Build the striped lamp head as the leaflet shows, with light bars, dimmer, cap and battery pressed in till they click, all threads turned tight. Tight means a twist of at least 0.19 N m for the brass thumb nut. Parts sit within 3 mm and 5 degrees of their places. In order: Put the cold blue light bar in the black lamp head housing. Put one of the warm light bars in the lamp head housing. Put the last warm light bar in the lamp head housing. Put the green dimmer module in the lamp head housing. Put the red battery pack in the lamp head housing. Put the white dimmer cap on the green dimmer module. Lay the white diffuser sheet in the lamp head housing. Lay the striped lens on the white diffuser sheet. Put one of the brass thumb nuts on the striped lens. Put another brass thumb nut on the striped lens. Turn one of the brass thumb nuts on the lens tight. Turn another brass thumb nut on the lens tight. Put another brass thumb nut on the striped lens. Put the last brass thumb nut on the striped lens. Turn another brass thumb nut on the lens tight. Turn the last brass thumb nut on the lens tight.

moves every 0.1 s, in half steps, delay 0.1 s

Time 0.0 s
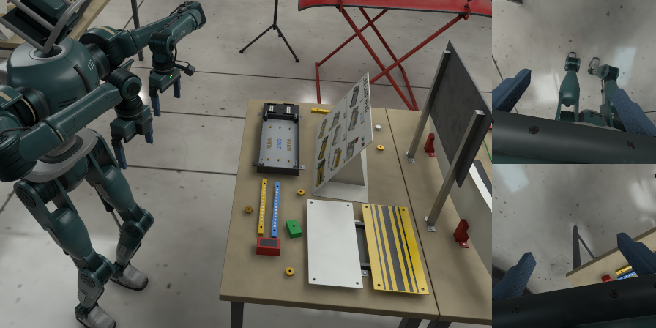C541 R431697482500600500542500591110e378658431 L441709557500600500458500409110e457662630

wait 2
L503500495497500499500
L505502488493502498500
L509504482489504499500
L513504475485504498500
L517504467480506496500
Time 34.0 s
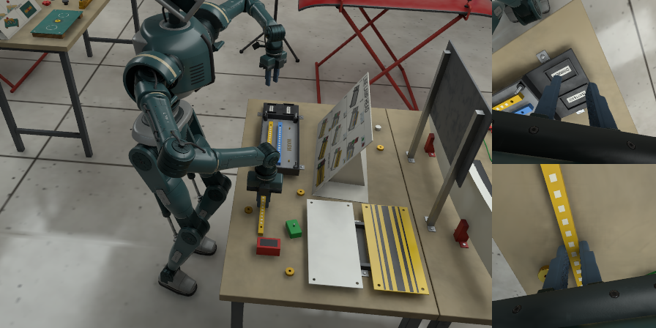C541 R521771508500600500600500492015e459692474 L532743655500600501573500568034e503683724

hold
hold
R500476500
R500450500
R504424505e494468494
R505414517e503460497
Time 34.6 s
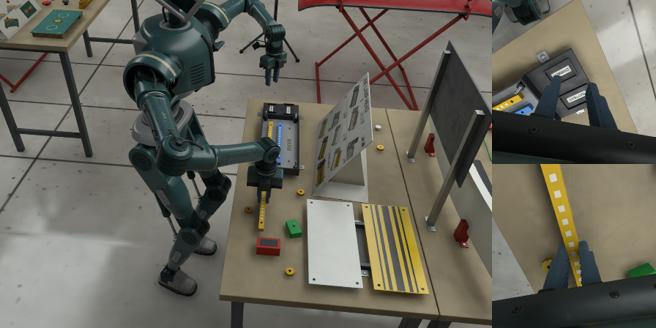C541 R521765508500600500600500492015e458690473 L532743655500600501573500568034e503683724

R516428552500500500500
R530454587
R539476609
R541490617
R540498620
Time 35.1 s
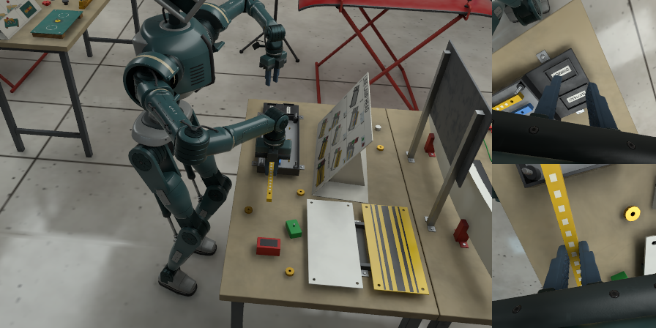C541 R528750528500600500600500492015e469684478 L532743655500600501573500568034e503683724

R540498620
R542498619502500499500
R540498620
R539498618
R539498616
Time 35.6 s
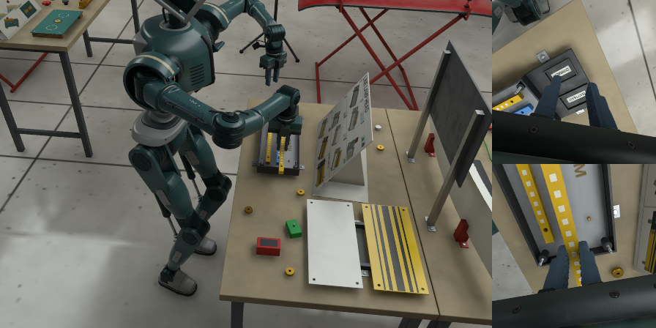C541 R539750560500600500600500492015e492687498 L532743655500600501573500568034e503683724

R537498612
R534500601
R524510570
R515518539
R507516515
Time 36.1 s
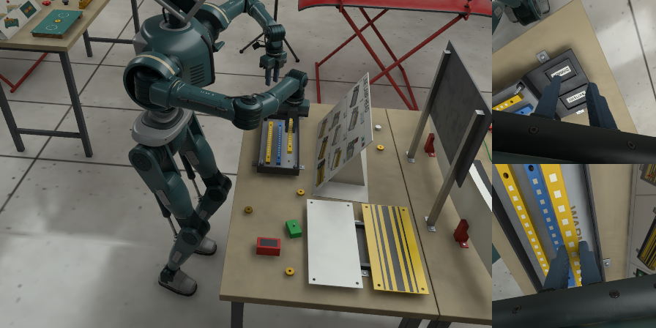C541 R548751585500600500600500492015e505688522 L532743655500600501573500568034e503683724

hold
hold
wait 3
R501498497
hold
hold
